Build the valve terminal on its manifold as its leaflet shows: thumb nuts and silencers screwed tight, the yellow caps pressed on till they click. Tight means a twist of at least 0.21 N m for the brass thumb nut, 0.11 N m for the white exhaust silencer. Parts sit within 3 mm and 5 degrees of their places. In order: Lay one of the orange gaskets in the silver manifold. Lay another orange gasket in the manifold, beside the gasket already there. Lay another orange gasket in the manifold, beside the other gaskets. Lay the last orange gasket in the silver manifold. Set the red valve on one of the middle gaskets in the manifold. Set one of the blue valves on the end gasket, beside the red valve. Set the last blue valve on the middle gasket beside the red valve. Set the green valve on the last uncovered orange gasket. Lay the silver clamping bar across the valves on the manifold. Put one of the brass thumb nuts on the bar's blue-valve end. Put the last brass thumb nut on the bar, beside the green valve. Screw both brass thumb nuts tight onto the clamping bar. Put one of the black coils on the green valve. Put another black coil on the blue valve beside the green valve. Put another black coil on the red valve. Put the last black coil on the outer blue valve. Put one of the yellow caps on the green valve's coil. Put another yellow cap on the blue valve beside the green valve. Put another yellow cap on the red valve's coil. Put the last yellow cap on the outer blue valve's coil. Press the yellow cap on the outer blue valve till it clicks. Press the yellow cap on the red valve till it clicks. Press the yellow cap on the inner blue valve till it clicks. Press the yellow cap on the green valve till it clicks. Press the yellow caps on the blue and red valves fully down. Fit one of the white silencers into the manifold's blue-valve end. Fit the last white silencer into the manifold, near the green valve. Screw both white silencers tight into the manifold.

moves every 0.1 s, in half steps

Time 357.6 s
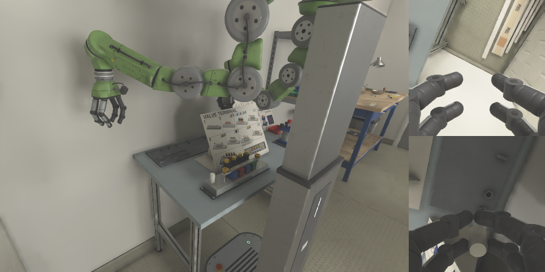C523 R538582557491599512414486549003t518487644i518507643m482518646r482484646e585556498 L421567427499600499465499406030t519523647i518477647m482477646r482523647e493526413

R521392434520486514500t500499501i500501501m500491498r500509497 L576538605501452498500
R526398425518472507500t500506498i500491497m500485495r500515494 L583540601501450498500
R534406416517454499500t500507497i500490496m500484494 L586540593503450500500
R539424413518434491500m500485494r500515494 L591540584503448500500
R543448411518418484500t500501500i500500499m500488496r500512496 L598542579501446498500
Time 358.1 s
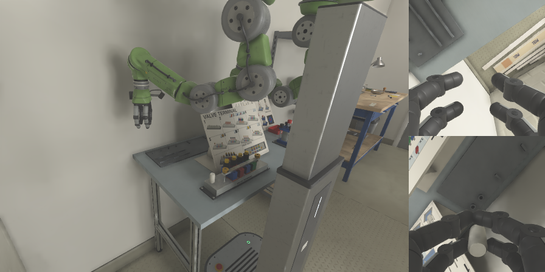C523 R546558536480595523402479505000t518490643i518503642m482517646r482484646e598547480 L444578453499600499513500401030t519523647i518477647m482477646r482523647e507539419

R545470415520410480500t500494502i500508503m500497499r500503499 L602542575501446498500
R544490422521406478500e536486463 L607542566501446498500e559520489
R542506428522406477500t500496501i500505502m500495498r500505498 L601540554501448498500e554514482
R539518431524408478500t500504499i500495498m500489496r500512496e585480430 L584532539503458500500
R536528436522406477500t500508497i500490495m500485494r500516493e588474435 L559520523503472500500
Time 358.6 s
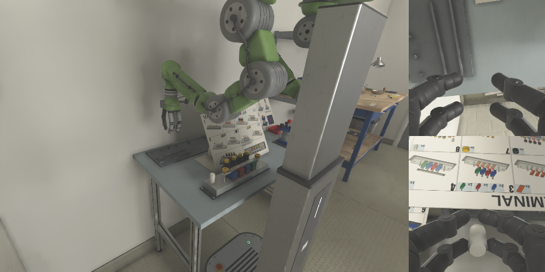C523 R557557516478594526434505425004t518487644i518507644m482517646r482484646e617544462 L469588468499600499555500416030t519523647i518477647m482477646r482523647e521547416

R530532439518406476500r500515494 L529506509501486498500
R528542442516408472500i500495498
R522546448514408470500t501500500i500499500m500488496r500511496 L498500499
R521554453512408471500t500494502i500508503m500497499r500502499
R522558456509408474500i500508503
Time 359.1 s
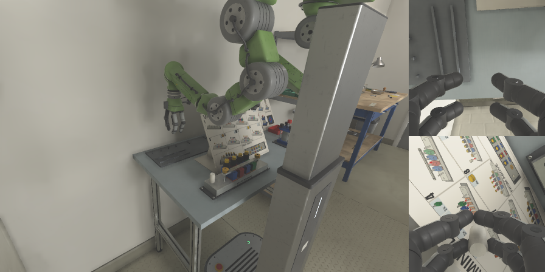C523 R564570501482596521520525405003t519488644i518506643m482517646r482484646e635541454 L471589469500600499558500418030t519523647i518477647m482477646r482523647e522548416

R520562457506406474500t500496501i500505502m500495498r500505498
R518564457503406474500t500504499i500495498m500489496r500512496
R515568458499406473500t500507497i500489495m500485494r500516494
R513572459496404473500i500490496
R514572462492404478500t500503499i500495498 L500500500
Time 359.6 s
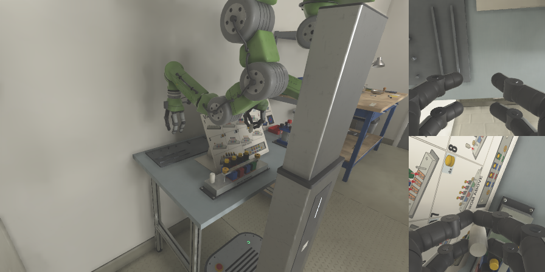C523 R568587491492599511587512452000t518490643i518503641m482517645r482485646e643542456 L471589469500600500558500418030t519523647i518477647m482477646r482523647e522548416

R514572462485404480500t500500501i500500501m500488496r500511496
R514572462486404483500t500494503i500508504m500497500r500502500
R514570462494404492500i500508503
R515568460498406499500t500499500i500502500m500492497r500508497
R515564463499414502500t500506497i500493496m500485494r500514494
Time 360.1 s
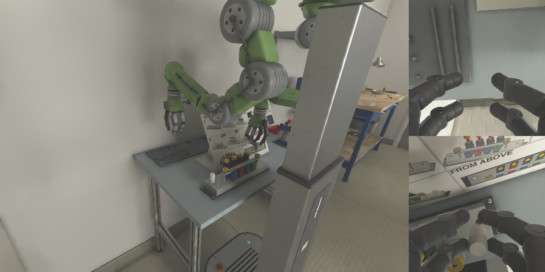C523 R572609479501600500588499548006t518486645i518508644m482517646r482484646e645543460 L471589469500600500558500418030t519523647i518477647m482477646r482523647e522548416

R512548473500434503500t500508497i500490496m500484494r500515494
R506522487500468503500t500505498i500493497
hold
Rt500496501i500504502m500494498r500506498
Rt500494502i500508503m500498499r500503499
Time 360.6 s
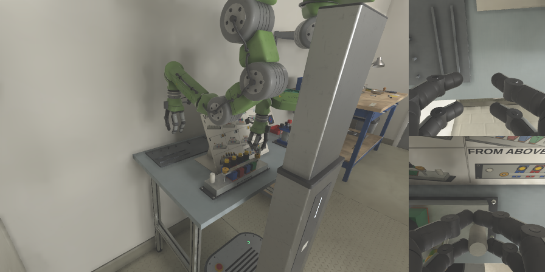C523 R573614477500600500575500566000t518489644i518504642m482517646r482484646e648543463 L471589469500600500558500418030t519523647i518477647m482477646r482523647e522548416

hold
Rt500501500i500501500m500492497r500508497
Rt500507498i500492497m500485495r500514495 L500500500
Rt500507497i500490495m500484494r500515494
Ri500492497
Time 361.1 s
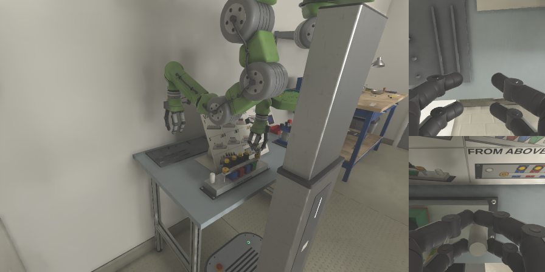C523 R573614477500600500575500566000t518490643i518503642m482517645r482484646e649543463 L471589469500600499558500418030t519523647i518477647m482477646r482523647e522548416

Ri500496498m500486495
Rt500496501i500504502m500494498r500506498
Rt500494502i500508503m500498499r500503499
R500508497
R500518497t500500501i500501500m500492497r500508497
R501524496t500507498i500491497m500485495r500514495e499516502 Le500498500
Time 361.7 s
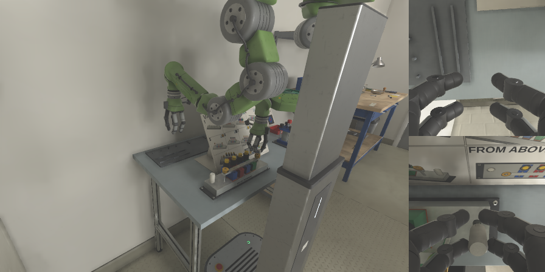C523 R573617476500600500575500566007t518486645i518509644m482517645r482484646e648544463 L471589469500600500558500418030t519523647i518477647m482477646r482523647e522548416

R501524496i500490495m500484494r500515494e500518503 Le500496500
R500520497i500492497m500485495
R501516498i500496498
Rt500497501i500505502m500494498r500506498
Rt500494502i500508504m500498500r500503500
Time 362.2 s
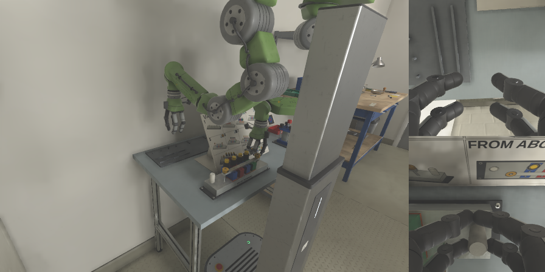C523 R573621476500600500575500566000t518489644i518505642m482517646r482484646e648546464 L471589469500600499558500418030t519523647i518477647m482477646r482523647e522548416

Ri500508503
Rt500500499i500501500m500492498r500508498
R500502500t500506497i500491495m500486494r500514494
Rt500507497i500489495m500485494r500515494
R501504498500506500500i500492497
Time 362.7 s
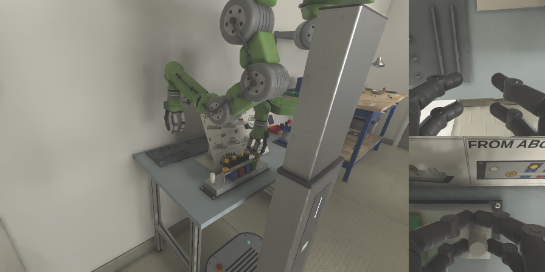C523 R573621476500600500576500565000t518490643i518503641m482517645r482485646e648546463 L471589469500600500558500418030t519523647i518477647m482477646r482523647e522548416

R506504502500542500500
R510502506500586500500t500497501i500505502m500494498r500506498
R515502504500608500500t500494502i500508503m500498499r500502499
R516502503500612500500i500508503
R517502499500612500500t500500501i500500501m500492498r500508498
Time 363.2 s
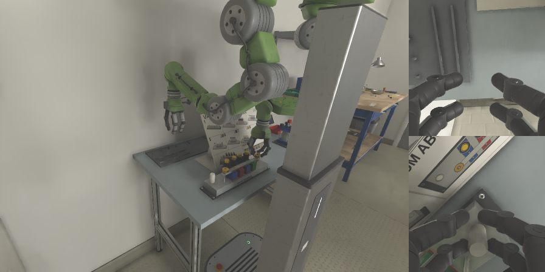C523 R576621477500600499599500486009t518485645i518510644m482518645r482484645e650547460 L471589469500600500558500418030t519523647i518477647m482477646r482523647e522548416

R517502496501614498500t500507498i500491496m500485495r500514495
R514502493501612498500m500485495r500515495
R512502492500612500500
R510502488500612500500
R509502486500606500500t500497501i500504502m500494498r500506498
